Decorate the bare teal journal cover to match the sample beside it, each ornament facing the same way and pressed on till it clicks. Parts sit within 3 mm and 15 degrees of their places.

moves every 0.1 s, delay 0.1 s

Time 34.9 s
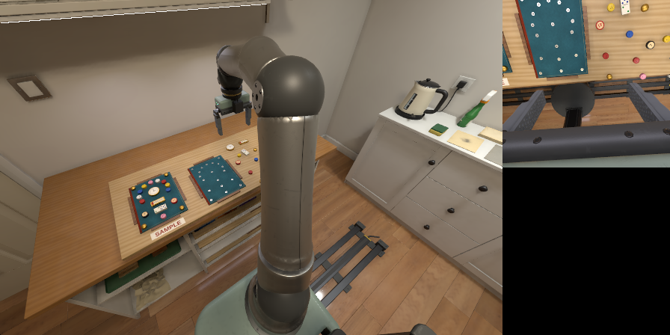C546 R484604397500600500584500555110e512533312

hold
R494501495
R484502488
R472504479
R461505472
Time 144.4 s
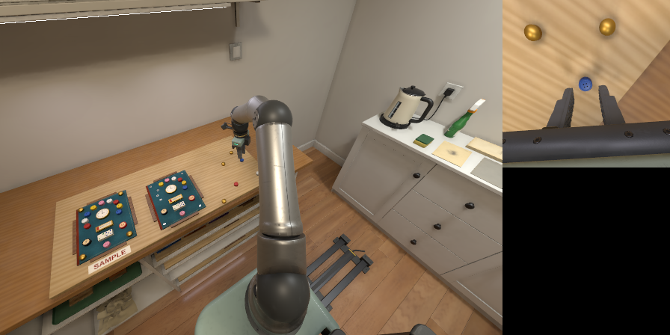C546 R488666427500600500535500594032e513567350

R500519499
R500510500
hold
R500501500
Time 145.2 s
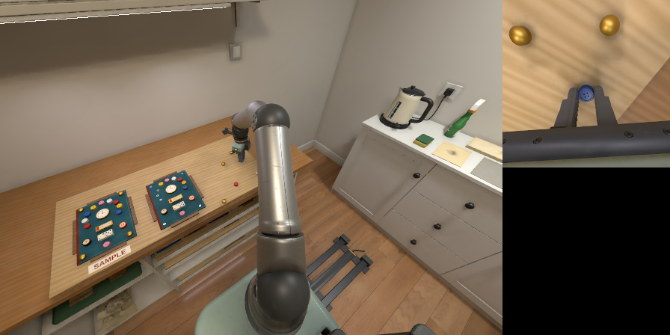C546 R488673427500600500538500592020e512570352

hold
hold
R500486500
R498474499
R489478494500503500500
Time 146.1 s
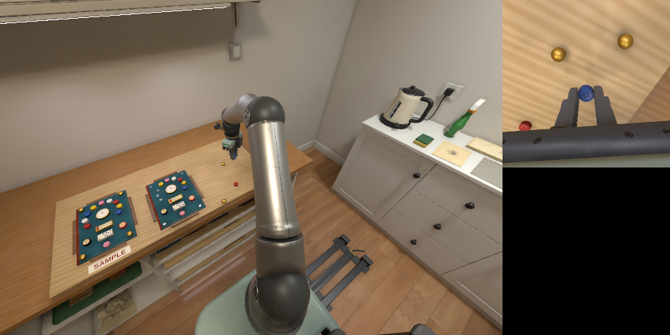C546 R475664421500600500548500587019e507563348

R446499471500514500500
R445500471500514500500
R445500471500514500500e471498489
R445500470499514500500
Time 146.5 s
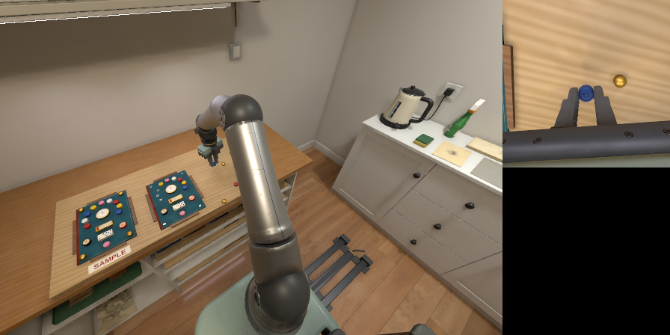C546 R451664408500600500566500575019e494559342

R446500471500514500500
R445501471500514500500
R445500470500514500500
R446500471500514500500
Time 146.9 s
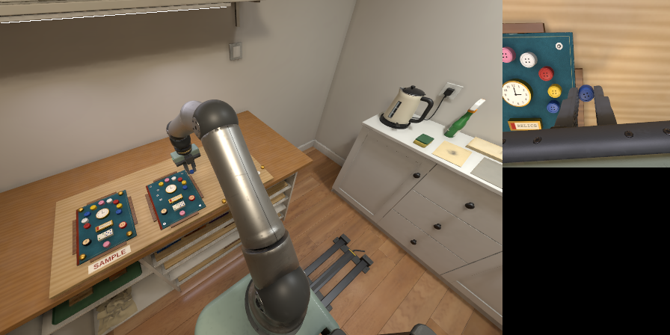C546 R427663395500600500581500559019e480560336

R446500472500514501500
R448500472500514501500
R451501474500512500500
R461502479500510500500
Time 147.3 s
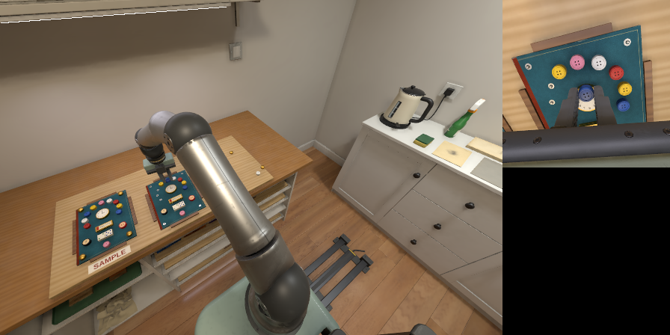C546 R403663382500600500592500540019e465563330

R473504486500507500500
R486504493
R496506498
R501504501
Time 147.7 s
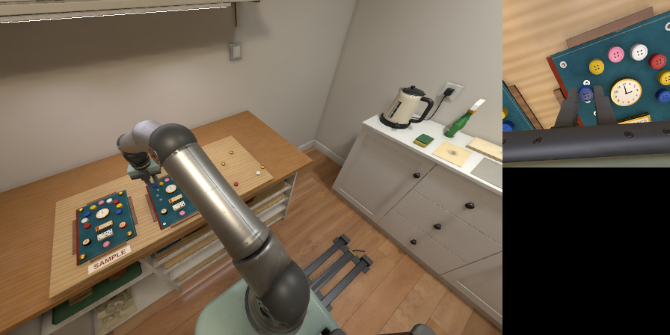C546 R393665377500600500595500532019e457568327

hold
R500500500500501500500
hold
hold
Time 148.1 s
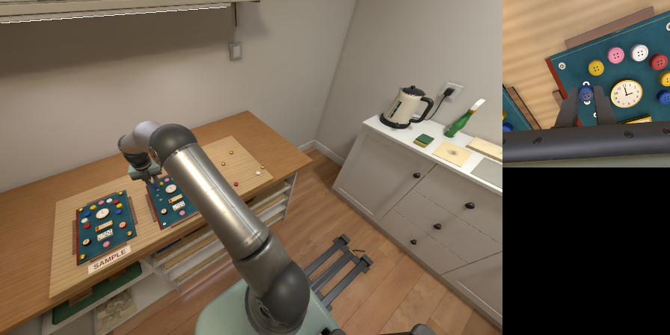C546 R393666377500600500595500531019e457568327

R500508500
R500515500
R500516500
R500513500
